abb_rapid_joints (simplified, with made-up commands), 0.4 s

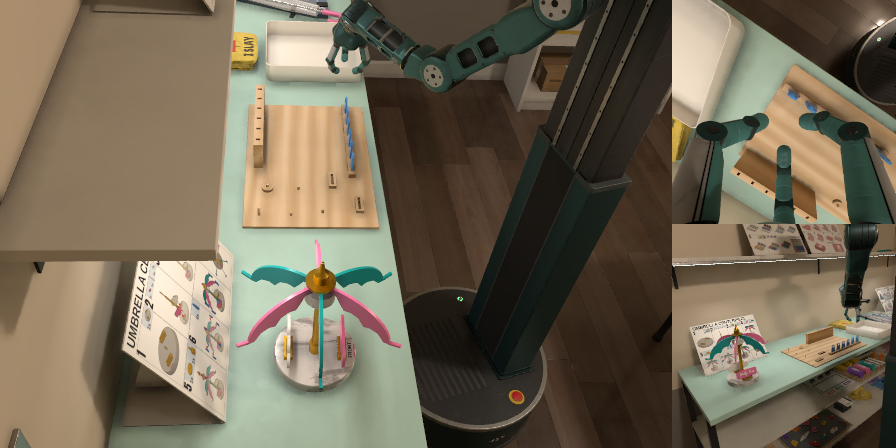R joints 62 34 68 -36 -63 -133, 281 -538 187, -4 -20 -98, 23 95 -20, 41, tips 0 -29 153, 25 14 152, -25 15 152. Torso joints 833. Base. Camera 881 903 1183, -27 -64 -72, -94 32 7
MoveAbsJ [61.9,33.5,67.9,-35.5,-63.1,-132.9], v10, fine, tool0;
g_MoveTo 41.5;
Set_thumb [0.0,-29.1,152.5];
Set_index [24.9,14.3,152.3];
Set_middle [-25.4,14.7,152.2];
Set_torso [832.6];
Set_base [0.0,0.0,0.0];

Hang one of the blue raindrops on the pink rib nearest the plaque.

MoveAbsJ [63.6,33.8,66.8,-35.6,-62.1,-133.0], v50, fine, tool0;
g_MoveTo 41.9;
Set_thumb [0.0,-29.3,152.3];
Set_index [25.1,14.6,152.4];
Set_middle [-25.7,14.9,152.3];
